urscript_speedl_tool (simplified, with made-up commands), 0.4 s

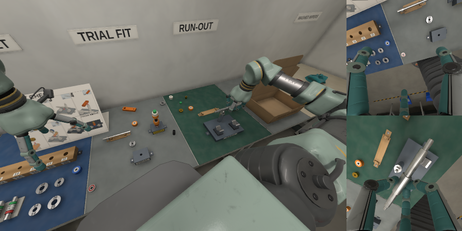R 321 444 468, -4 99 13, 36 14 -92, 12, tips 0 -21 146, 5 9 141, -5 9 140. L -366 323 194, -1 100 0, 83 0 55, 142, tips 0 82 147, 71 -41 147, -71 -41 147. Base. Camera 615, 0 73 68, 100 0 0

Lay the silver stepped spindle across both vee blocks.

right: speedl(in_tool([0.001, 0.093, 0.166, 0.07, -0.02, -0.01]), a=5)
right: rq_move(221)
right: set_thumb([0.000, 0.000, 0.000])
right: set_index([0.000, 0.000, 0.000])
right: set_middle([0.000, 0.000, 0.000])
left: speedl(in_tool([0.000, 0.000, 0.000, 0.00, 0.00, 0.00]), a=5)
left: rq_move(0)
left: set_thumb([0.000, 0.000, 0.000])
left: set_index([0.000, 0.000, 0.000])
left: set_middle([0.000, 0.000, 0.000])
set_base([0.000, 0.000, 0.000])
